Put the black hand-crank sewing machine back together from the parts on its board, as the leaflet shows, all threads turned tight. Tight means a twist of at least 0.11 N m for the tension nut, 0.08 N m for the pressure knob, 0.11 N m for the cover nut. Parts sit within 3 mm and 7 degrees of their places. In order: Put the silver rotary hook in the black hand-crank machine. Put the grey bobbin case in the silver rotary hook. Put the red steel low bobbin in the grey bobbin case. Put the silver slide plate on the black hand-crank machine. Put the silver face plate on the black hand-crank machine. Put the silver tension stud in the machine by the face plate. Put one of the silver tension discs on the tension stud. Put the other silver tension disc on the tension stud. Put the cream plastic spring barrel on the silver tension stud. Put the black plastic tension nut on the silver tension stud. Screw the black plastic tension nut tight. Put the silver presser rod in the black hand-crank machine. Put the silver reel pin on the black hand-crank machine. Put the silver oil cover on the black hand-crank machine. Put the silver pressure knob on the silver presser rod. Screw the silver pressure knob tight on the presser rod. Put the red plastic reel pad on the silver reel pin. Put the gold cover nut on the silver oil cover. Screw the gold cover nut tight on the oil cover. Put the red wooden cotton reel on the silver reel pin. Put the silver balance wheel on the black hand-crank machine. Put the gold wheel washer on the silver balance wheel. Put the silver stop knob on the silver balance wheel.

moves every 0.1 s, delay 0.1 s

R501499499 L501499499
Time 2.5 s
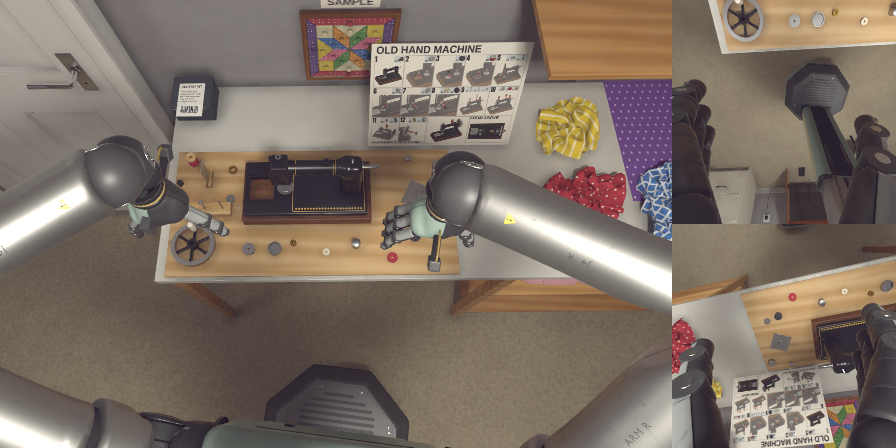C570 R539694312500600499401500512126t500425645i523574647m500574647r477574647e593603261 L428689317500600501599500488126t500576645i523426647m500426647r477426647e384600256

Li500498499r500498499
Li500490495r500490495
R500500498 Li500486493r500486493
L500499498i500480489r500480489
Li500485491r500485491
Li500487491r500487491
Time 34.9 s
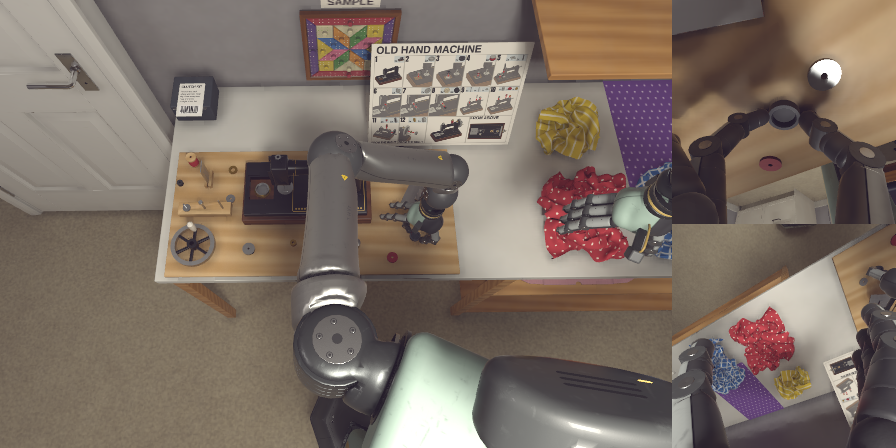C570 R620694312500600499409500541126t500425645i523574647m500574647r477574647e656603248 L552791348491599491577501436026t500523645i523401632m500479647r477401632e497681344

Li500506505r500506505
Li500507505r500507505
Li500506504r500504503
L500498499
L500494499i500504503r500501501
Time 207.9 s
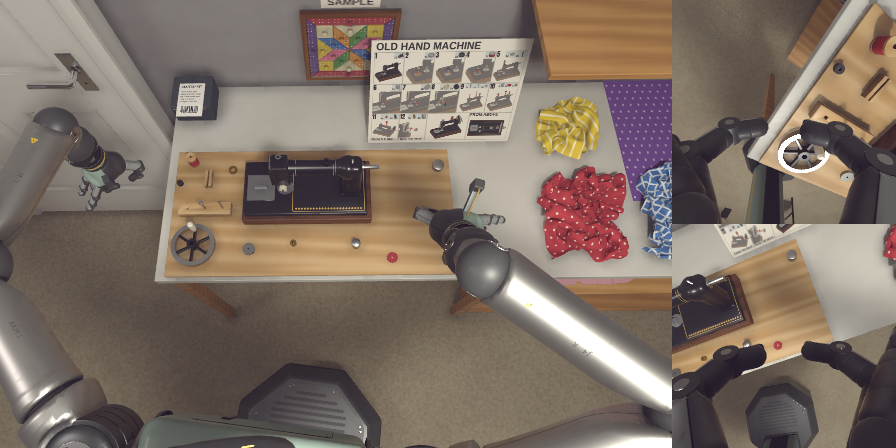C570 R551706326508583555596508474028t500476629i523599633m500522631r477601631e602642239 L363756370501600506587496548025t500522629i523397629m500479631r477400631e356670292

L490496494496498501500e513496509
Le508500506
hold
hold
hold
hold
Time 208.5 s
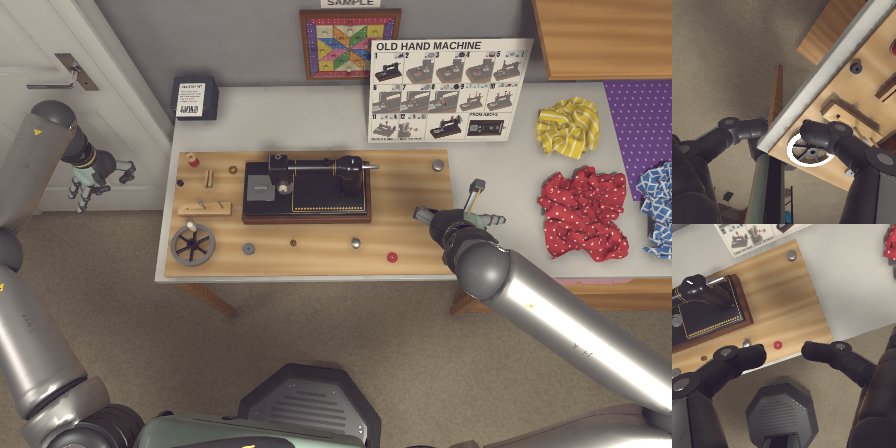C570 R552706326508583555596508474028t500476629i523599633m500522631r477601631e602642239 L359755369500600501586499551025t500522629i523397629m500479631r477400631e361667296

L502500498
hold
L501499498
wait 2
B503497500
B512489500
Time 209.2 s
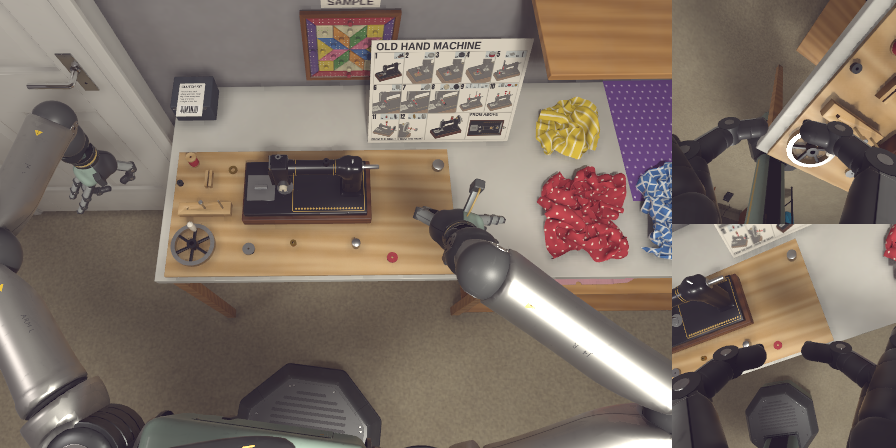C570 R552706326508583555596508474028t500476629i523599633m500522631r477601631e602642239 L360755368500600501586499551025t500522629i523397629m500479631r477400631e361667295

L502499499 B523478501
B532469501
B538464501
B538465500
B533469501
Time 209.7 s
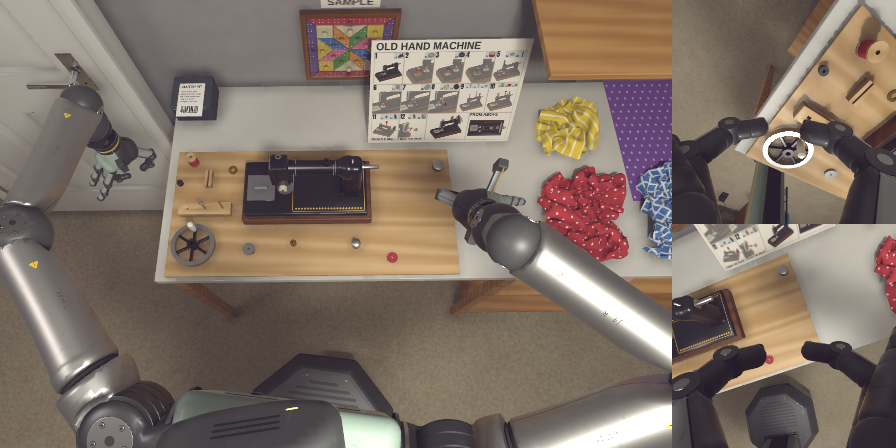C570 R565707338508583555596508474028t500476629i523599633m500522631r477601631e615642250 L373755379500600501586499551025t500522629i523397629m500479631r477400631e375667307

B522479501
B510491500
hold
hold
hold
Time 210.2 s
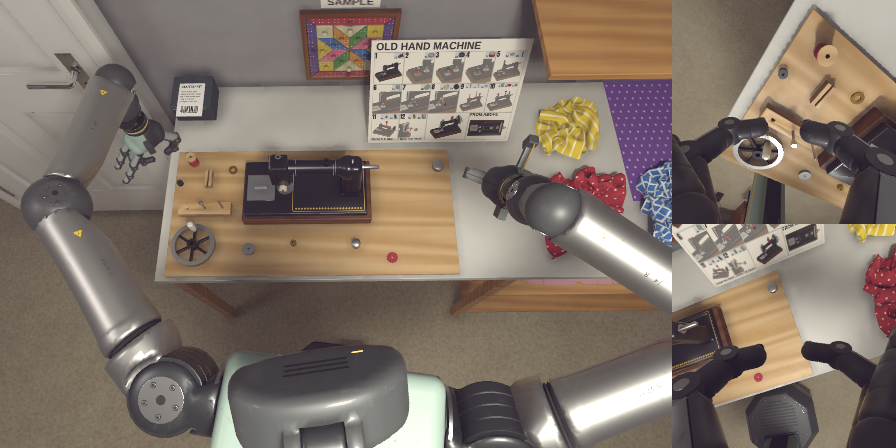C570 R576706346507583555596509474028t500476629i523599633m500522631r477601631e626642259 L384755388500600501586499551025t500522629i523397629m500479631r477400631e384667315

hold
hold
hold
hold
hold
